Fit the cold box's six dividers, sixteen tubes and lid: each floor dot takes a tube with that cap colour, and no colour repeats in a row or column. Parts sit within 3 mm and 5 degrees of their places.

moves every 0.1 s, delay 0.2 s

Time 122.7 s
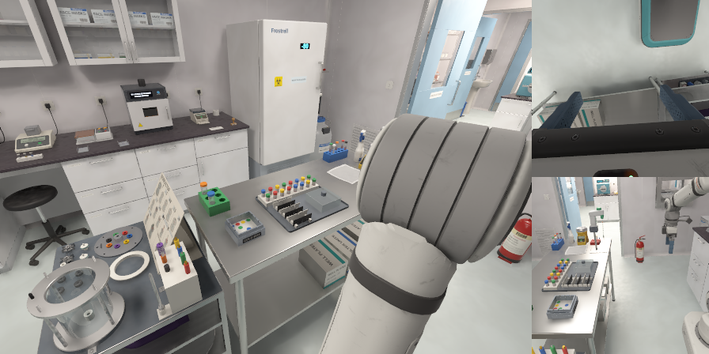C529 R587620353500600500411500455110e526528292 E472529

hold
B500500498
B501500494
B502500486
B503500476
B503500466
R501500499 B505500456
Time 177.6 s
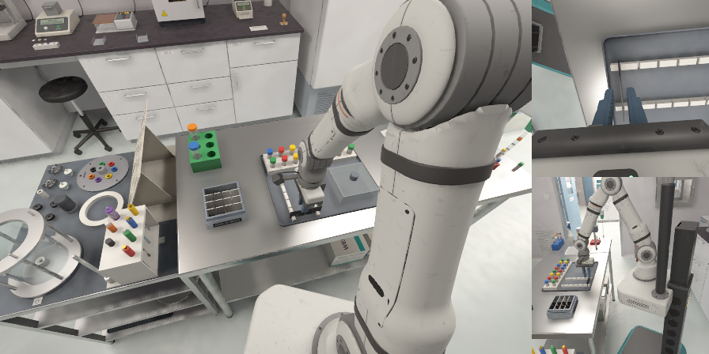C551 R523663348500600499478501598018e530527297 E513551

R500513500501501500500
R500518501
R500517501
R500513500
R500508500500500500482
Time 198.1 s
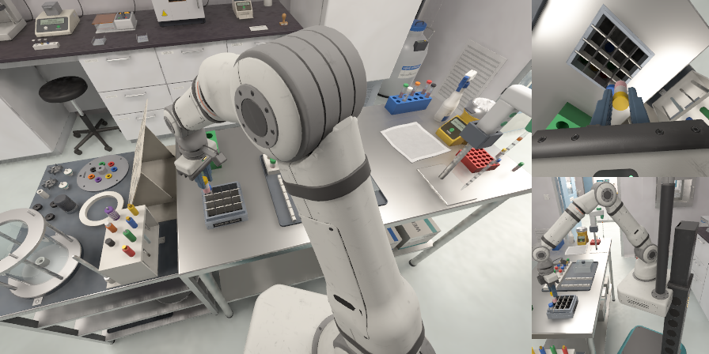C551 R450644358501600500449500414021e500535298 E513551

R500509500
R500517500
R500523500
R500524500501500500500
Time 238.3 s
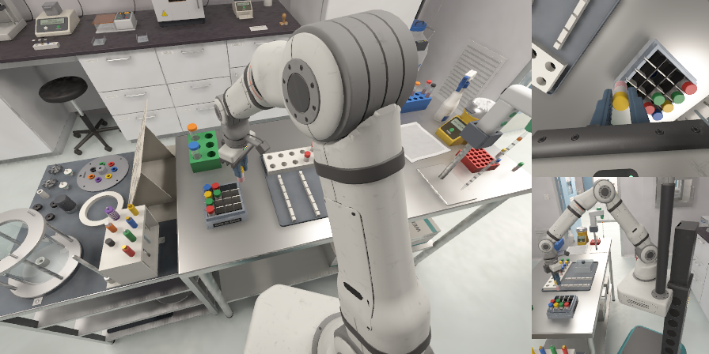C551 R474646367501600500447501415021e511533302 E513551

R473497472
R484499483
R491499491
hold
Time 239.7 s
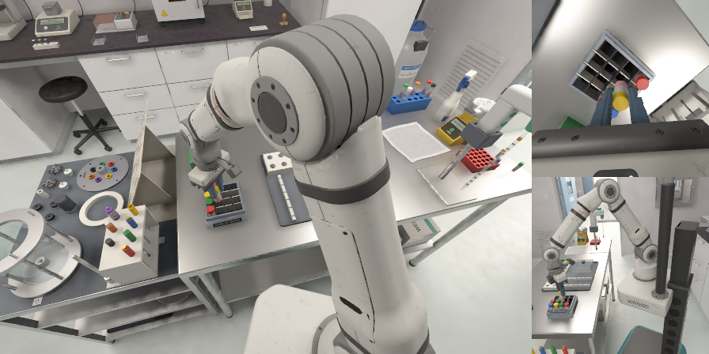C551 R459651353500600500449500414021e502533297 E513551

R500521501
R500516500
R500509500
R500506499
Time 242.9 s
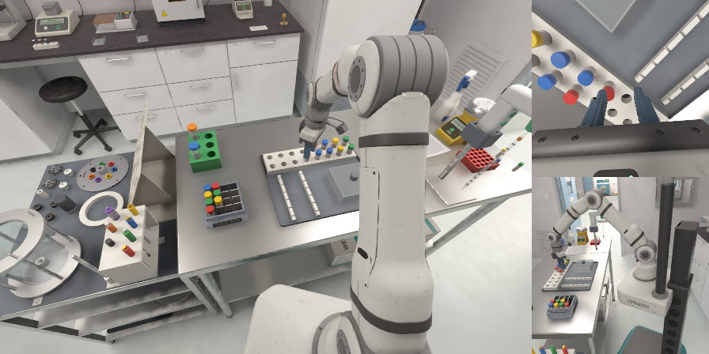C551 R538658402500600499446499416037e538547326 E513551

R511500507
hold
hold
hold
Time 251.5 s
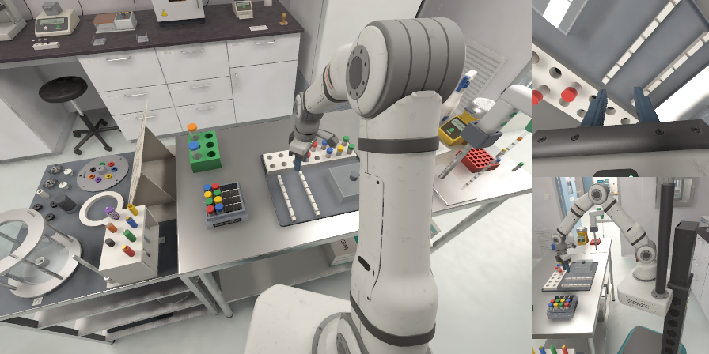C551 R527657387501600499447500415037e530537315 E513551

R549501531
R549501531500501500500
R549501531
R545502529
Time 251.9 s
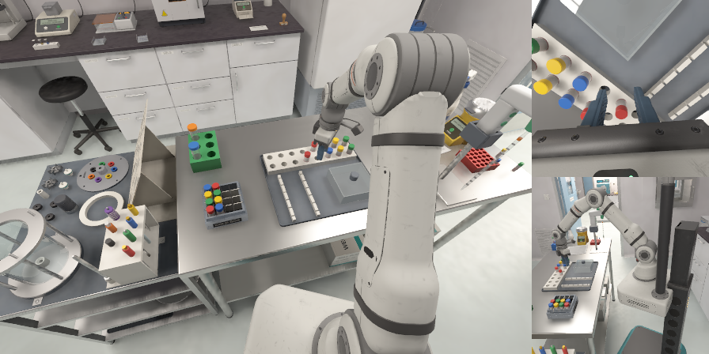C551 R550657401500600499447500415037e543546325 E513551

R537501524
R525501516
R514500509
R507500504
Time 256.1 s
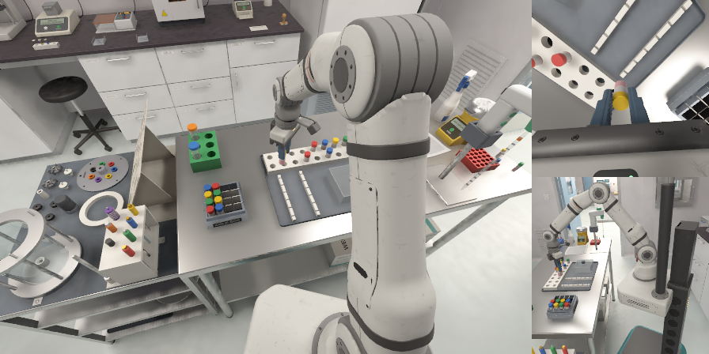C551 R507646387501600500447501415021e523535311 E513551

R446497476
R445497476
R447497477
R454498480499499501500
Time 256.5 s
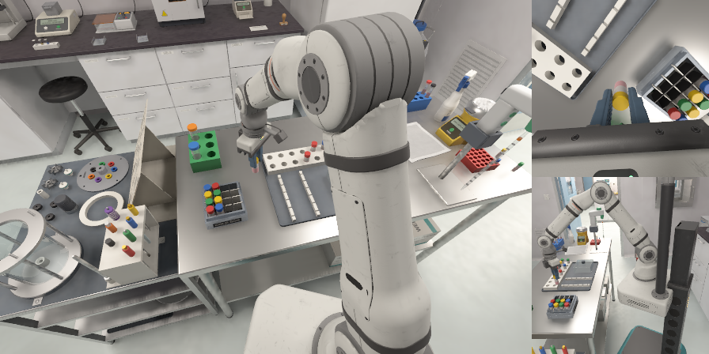C551 R482645376501600500448501415021e512534305 E513551

R463499484
R477499490
R488499494
R496499498
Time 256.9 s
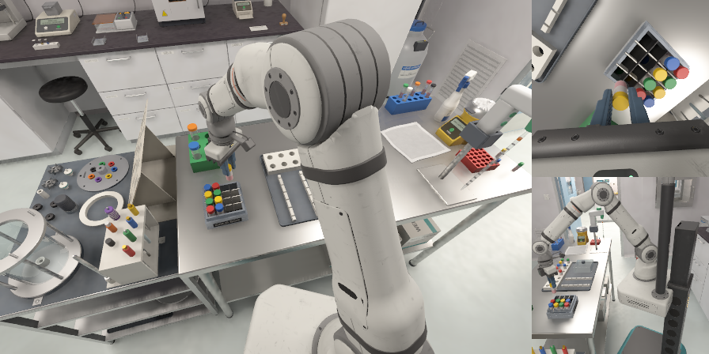C551 R465645369501600499448500414021e506535303 E513551

R499500500
hold
hold
R501508500501500500500
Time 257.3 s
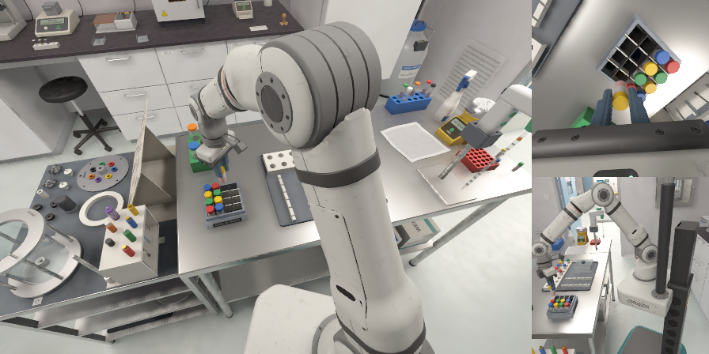C551 R462644368500600499448499414021e504535303 E513551

R501516499
R501522499
R500523500
R500525500
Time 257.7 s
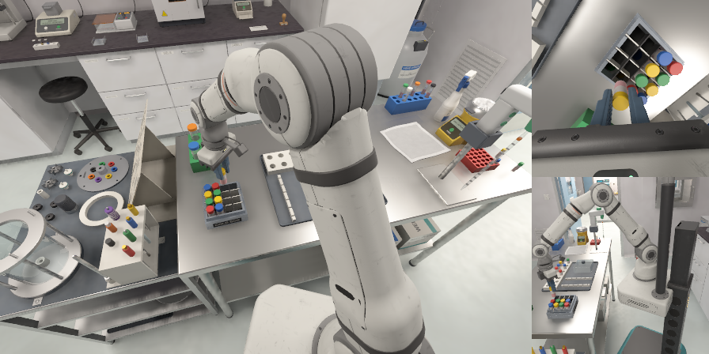C551 R462649368500600500448500414021e503537304 E513551

R500525500
R501521500
R501516500
R500510500
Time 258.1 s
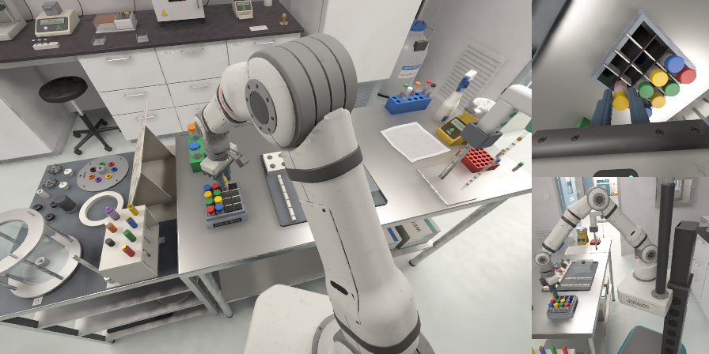C551 R462658368500600500448500414021e501540308 E513551

R500506500
R500502500
hold
hold
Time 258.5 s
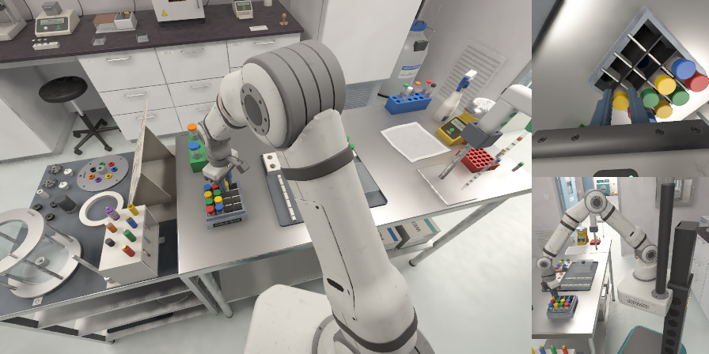C551 R462663368500600500448500414021e500542310 E513551

R500500500500500499510
R500500500500500499507
hold
hold
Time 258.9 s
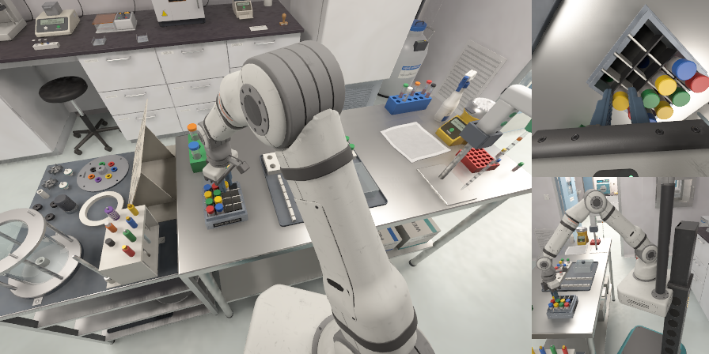C551 R462663368501600500448500414026e500542310 E513551

R500494499
R500485499
R510480505
R527481514
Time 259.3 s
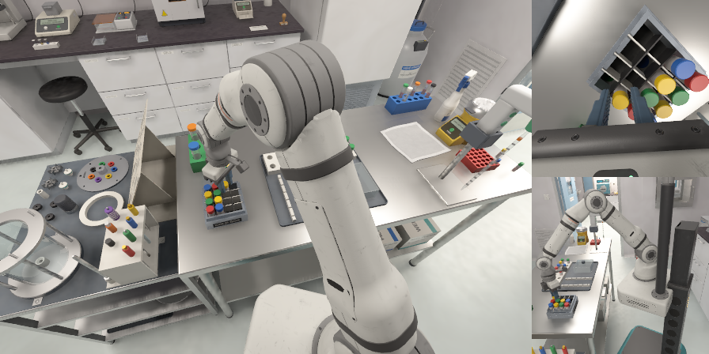C551 R462660368501600500448501414028e500541309 E513551

R543488523500500500509
R550495527500501500500
R553501528
R553503528
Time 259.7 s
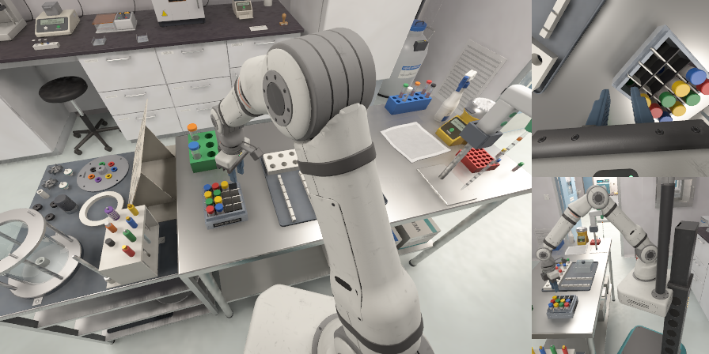C551 R474655374501600500448500414033e506538309 E513551

R554503528
R553502528
R553502528500501500500
R553502528
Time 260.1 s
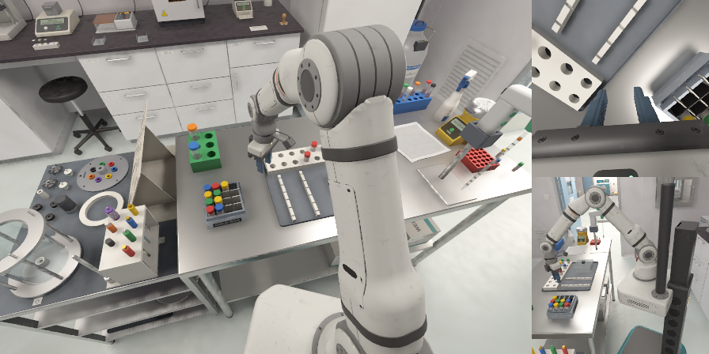C551 R496656385501600500448500415037e516539315 E513551

R554502528
R553502528
R549502525501501499500
R541502521
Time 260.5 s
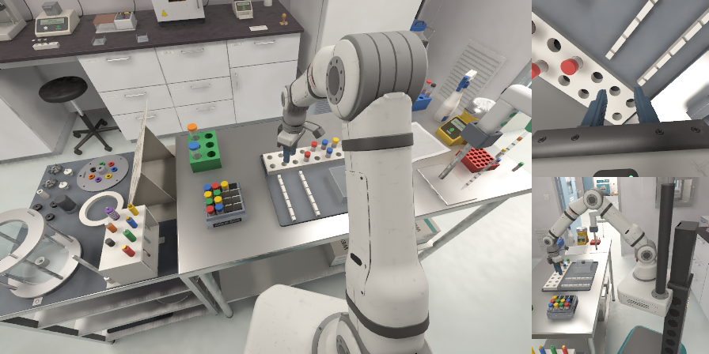C551 R521657398500600499447500415037e529544323 E513551

R529501515
R517500509500500500500
R507500504
R502500501
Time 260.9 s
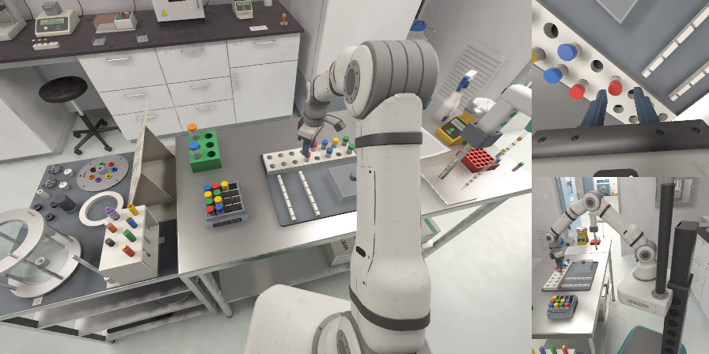C551 R534658404500600500446500416037e535547327 E513551

hold
hold
R500506501
R500513501
R500519501
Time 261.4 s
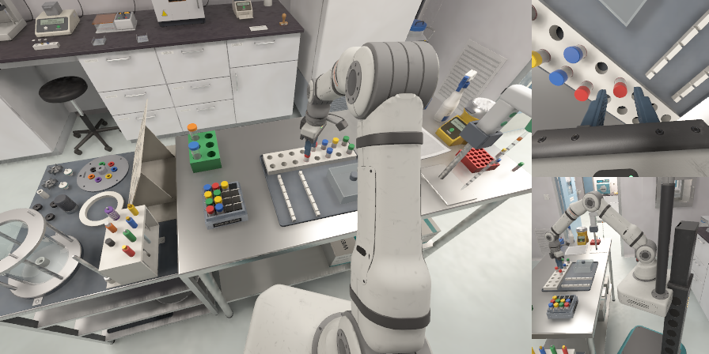C551 R535658405500600500446500416037e535548327 E513551

R500519500
R500515499
R500508500500501500480
R500504500
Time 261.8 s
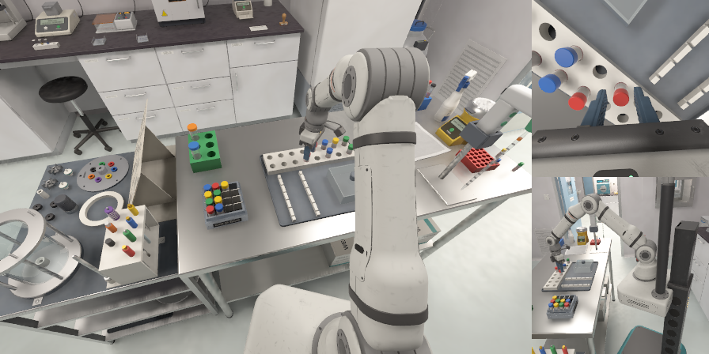C551 R535665405501600500446500416037e535551330 E513551

hold
hold
hold
hold
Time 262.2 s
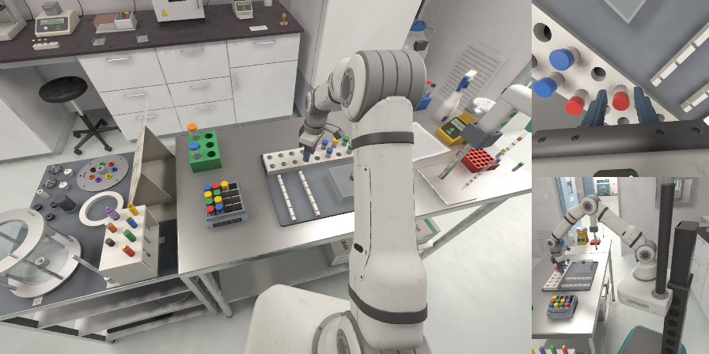C551 R535667405501600500445500416037e535552331 E513551

hold
hold
hold
R500494500
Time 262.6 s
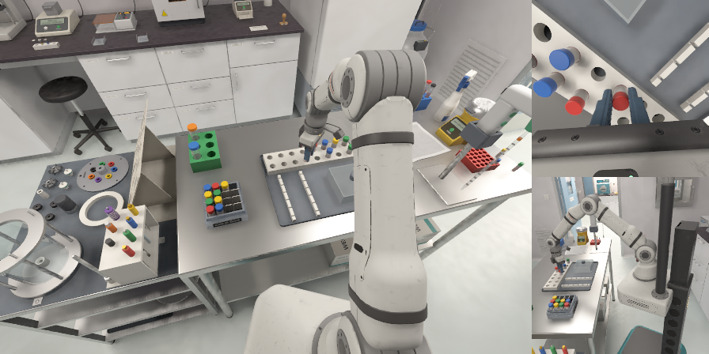C551 R535667405501600500446500416021e535552331 E513551

R500487500500500500495
R500478500
R499471498
R490465493
R479463486500499500500
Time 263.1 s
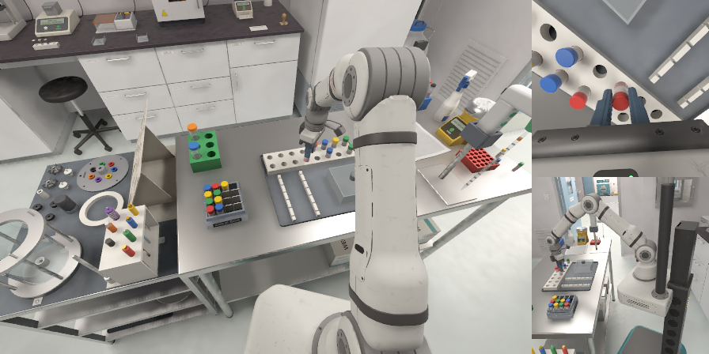C551 R535661405501600500446500416021e535548327 E513551

R466473478
R457486473
R453495470
R452497470499499500500
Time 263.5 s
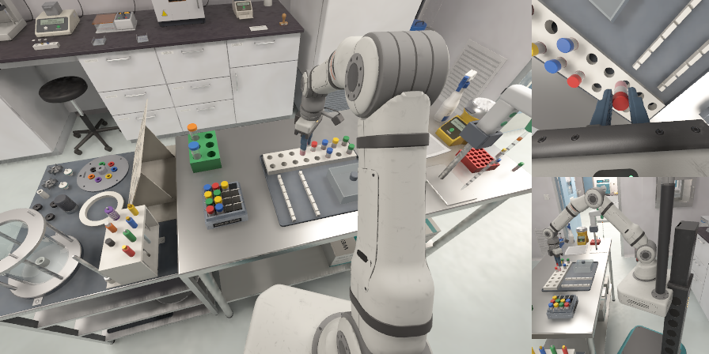C551 R527649400501600500446501416021e532542321 E513551

R452497469
R452497470500499501500
R452497469
R452497469
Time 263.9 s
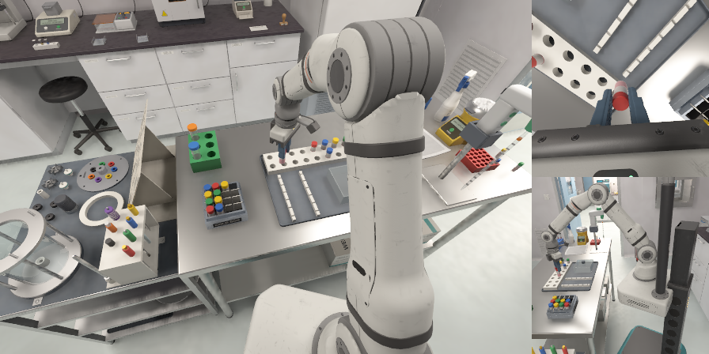C551 R505647387501600500447500415021e521535311 E513551

R452497469499499500500
R452497470
R453497470
R454497471500499501500
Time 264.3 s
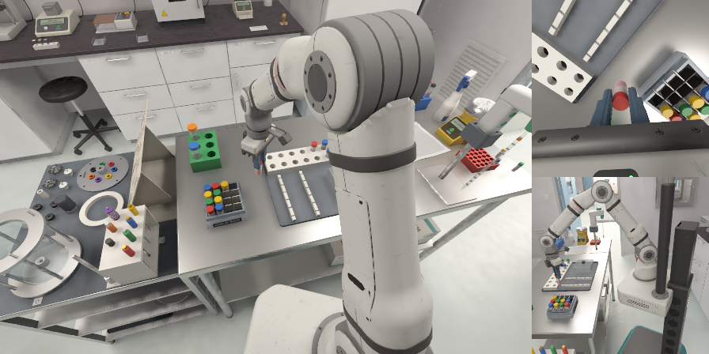C551 R488646376501600500448500415021e516533306 E513551

R461497475
R470498481
R482498488
R490499494
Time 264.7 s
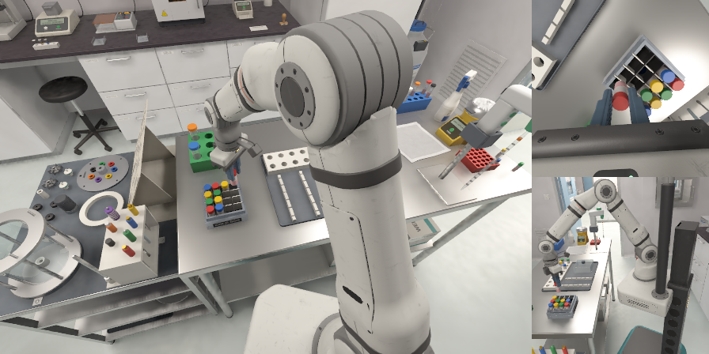C551 R468645364501600500449500414021e507532299 E513551

hold
hold
hold
R500508500500500499500
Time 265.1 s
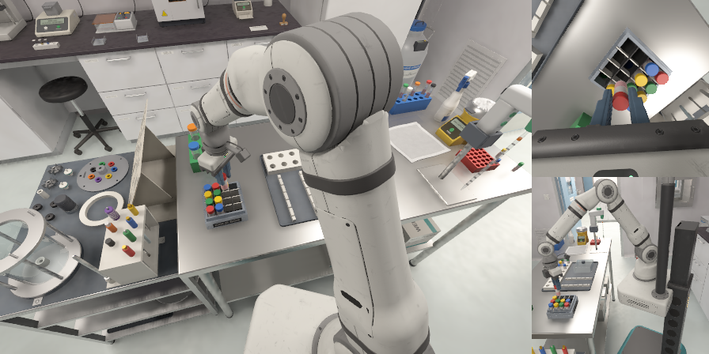C551 R464645361500600500449500414021e506532299 E513551

R500516499
R500522499
R501524500
R501525500
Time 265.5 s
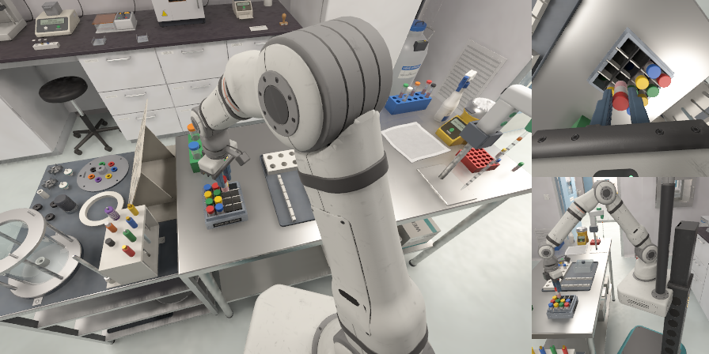C551 R464650361501600500449500414021e505534301 E513551

R500525500
R500521500
R500516500
R500509500
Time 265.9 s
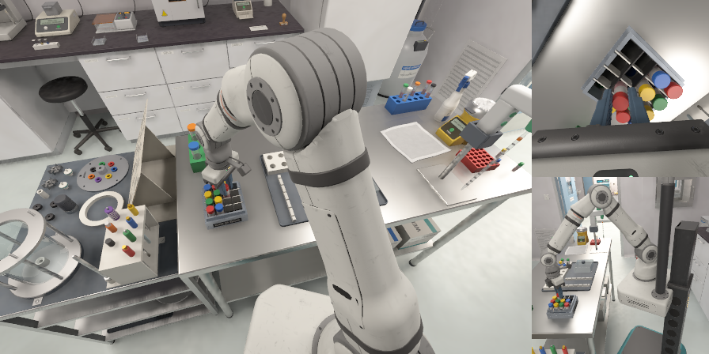C551 R464659361501600500449500414021e502537304 E513551

R500505500
R500503500
R500501500
hold
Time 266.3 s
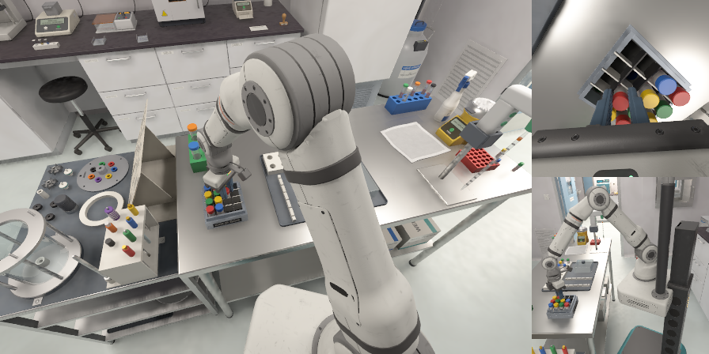C551 R464663361501600500449500414021e501539306 E513551

hold
R500500500500500500510
R500500500500500500507
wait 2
R500495500
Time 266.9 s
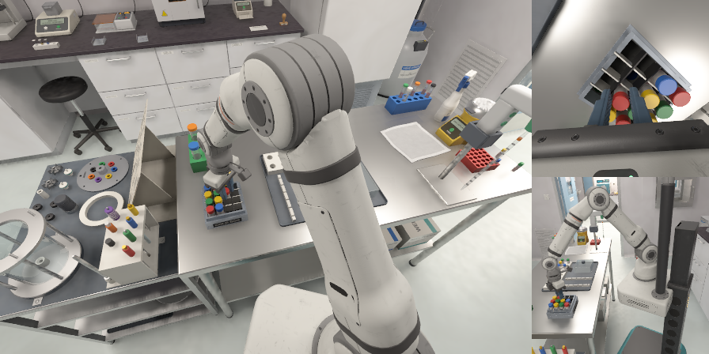C551 R464663361501600500449500414029e501539306 E513551

R500486500
R509480504
R524480512
R539486521500500500509
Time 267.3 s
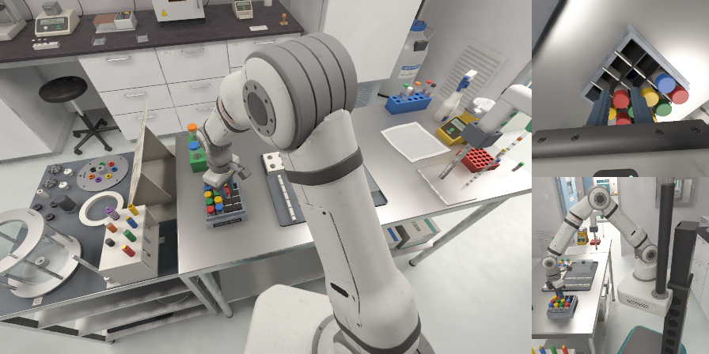C551 R464660361501600500449500414028e503537304 E513551

R548495526500501500500
R552500528
R553502529
R553502529
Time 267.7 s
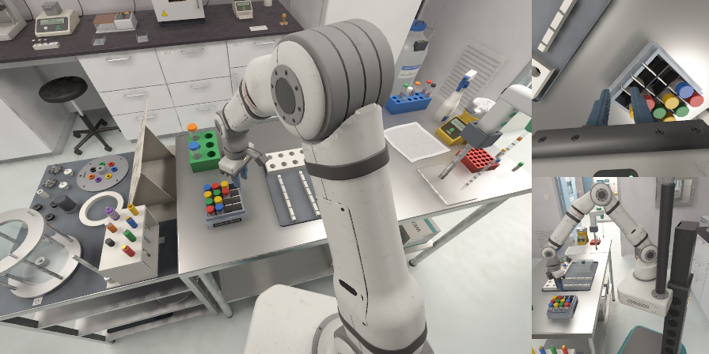C551 R480655370501600500448500415034e512535307 E513551

R552502529
R552501529500501500500
R553501528
R553502528
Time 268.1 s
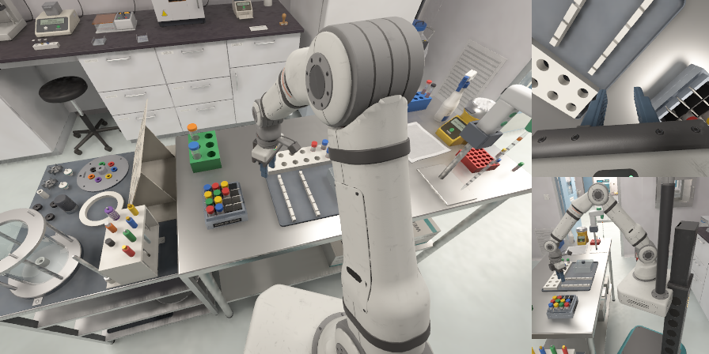C551 R499656380501600500448500415037e519537312 E513551

R553502528
R552502529
R552501529501501500500
R553502529
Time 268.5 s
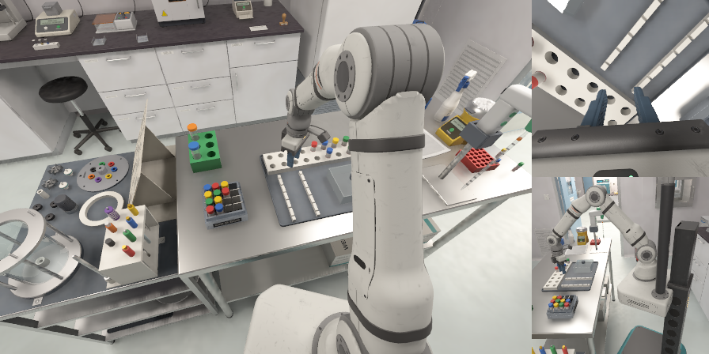C551 R521657391500600499447499415037e529540319 E513551

R553502528
R548501526
R540501521
R528500515
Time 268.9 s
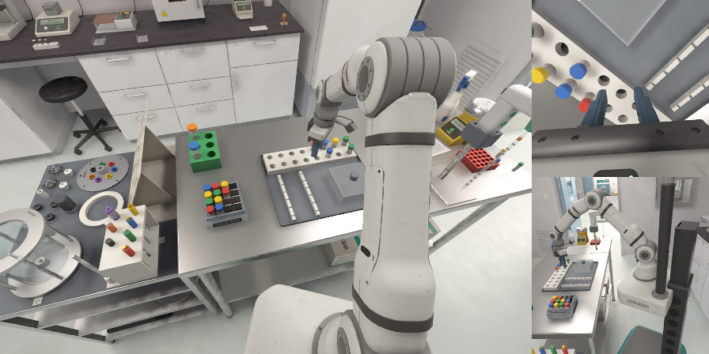C551 R546657404500600500447499415037e542548327 E513551

R517500509
R508500505
R502500501
hold
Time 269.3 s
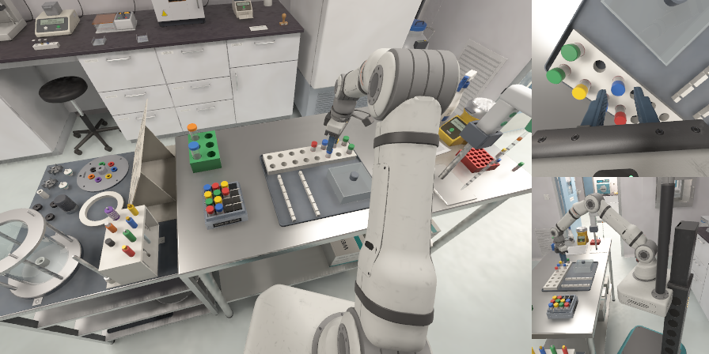C551 R556658409500600500447500415037e546551330 E513551

hold
R500500500500501500500
R500501500
R499506500
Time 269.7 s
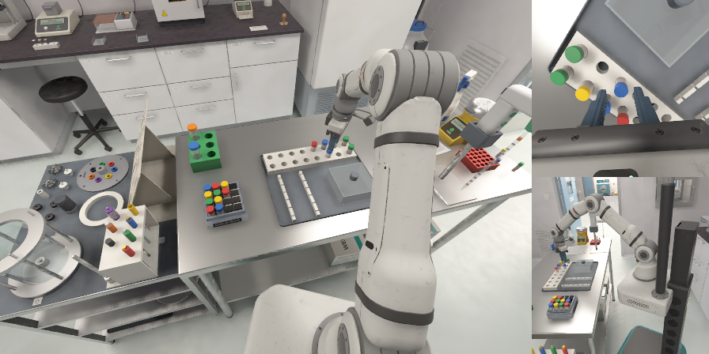C551 R557658410500600500447500415037e546552330 E513551

R499513499
R499518499
R500519500
R500515500
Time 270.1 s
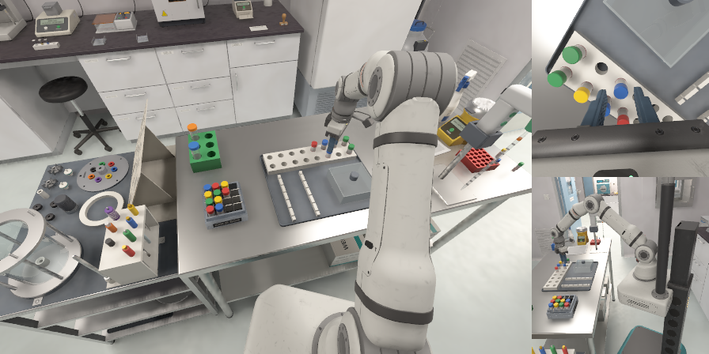C551 R556661410500600500446500416037e546553332 E513551

R500509500500500500480
R500504500
hold
hold
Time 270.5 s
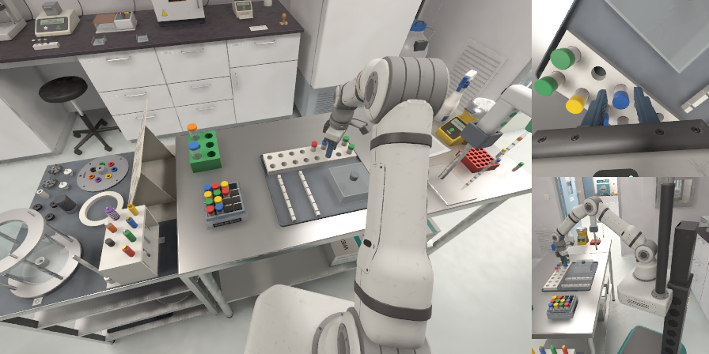C551 R556667410500600500446500416033e546556333 E513551

hold
hold
R500500499500500500495
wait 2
R500500500
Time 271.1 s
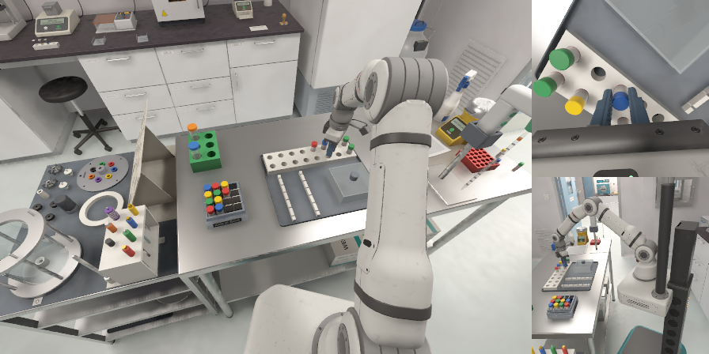C551 R556667410500600500446500416021e546556333 E513551

R500499500
R500494500
R500487500
R500478500
R498471499
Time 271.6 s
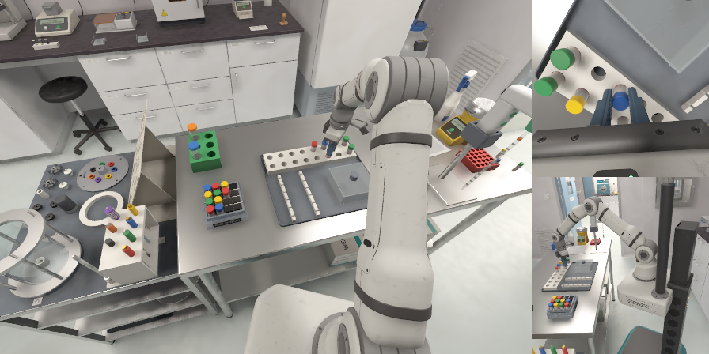C551 R556666409500600500446500416021e546555333 E513551

R490465494
R479464487
R466474478
R458487473
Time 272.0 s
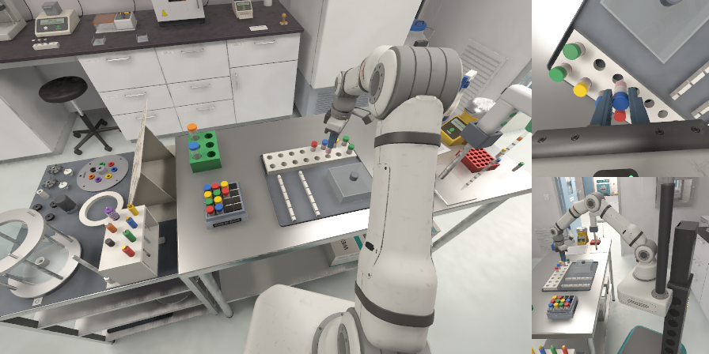C551 R554653408500600500446500416021e545550328 E513551

R453495470
R452497470499499500500
R452497470
R452498470
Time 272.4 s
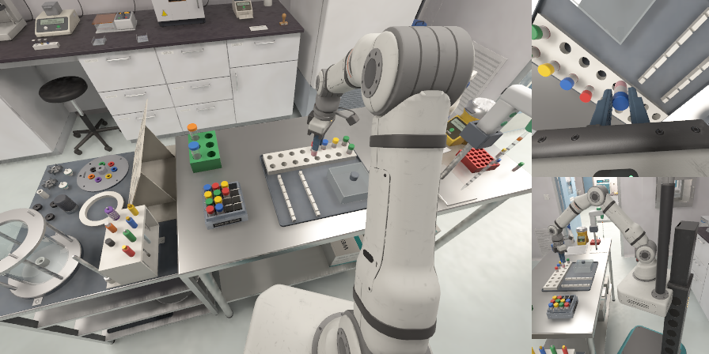C551 R534648396501600500446500416021e535539318 E513551

R452498470
R452498469
R452497470
R453497470500499500500
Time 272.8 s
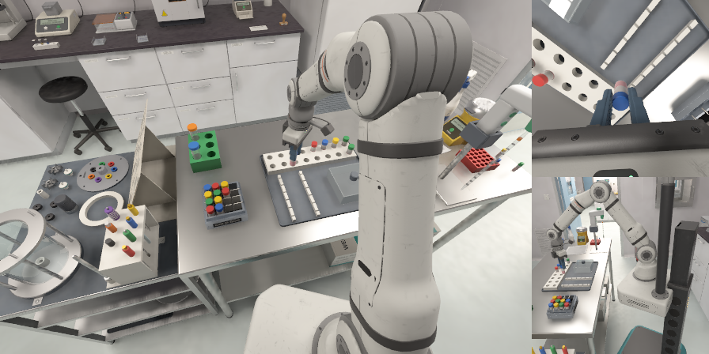C551 R514647384501600500447500415021e527534310 E513551

R453497470
R452497470
R452498470
R452498470
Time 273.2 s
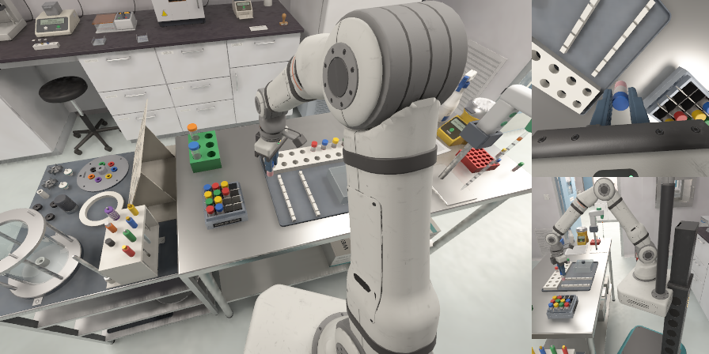C551 R497646374501600500447501415021e521531304 E513551

R453498470499499501500
R455497471
R461498476
R470498481
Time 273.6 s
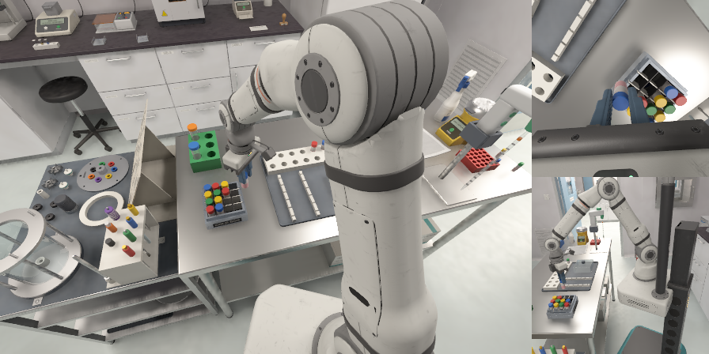C551 R477645362501600500448500415021e513530298 E513551

R482499489
R491499494
hold
hold
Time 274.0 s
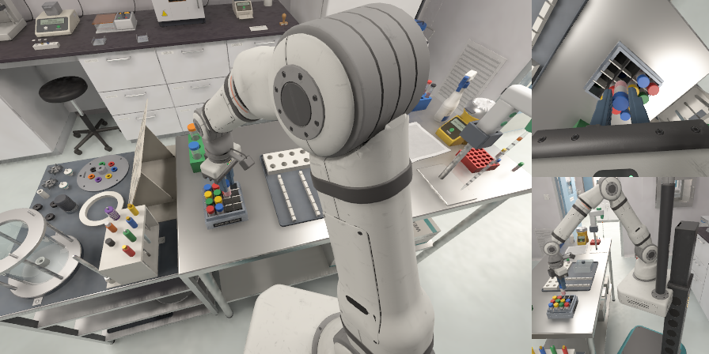C551 R466645355501600499448500415021e508529295 E513551

R500500500
hold
R499501500
R499508500501499500500
R499515500
R500521500
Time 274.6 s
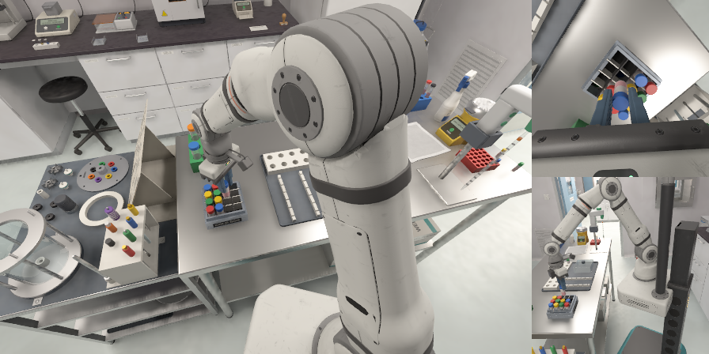C551 R465645355501600499448500415021e508530295 E513551

R500523500
R501525500
R501525500
R500521500501500500500
